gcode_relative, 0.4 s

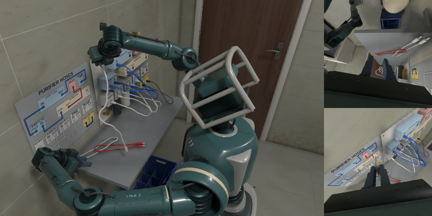R 558 -64 1370, 62 -39 -67, -52 -85 2, 13. L 554 129 985, -25 -70 -67, 94 -34 1, 28. Base. Camera -21 691 1763, 31 -77 -56, -93 -38 1

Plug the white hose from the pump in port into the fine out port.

T1 G91 G1 X0.0 Y0.0 Z0.0 A0.0 B0.0 C0.0 S0.0
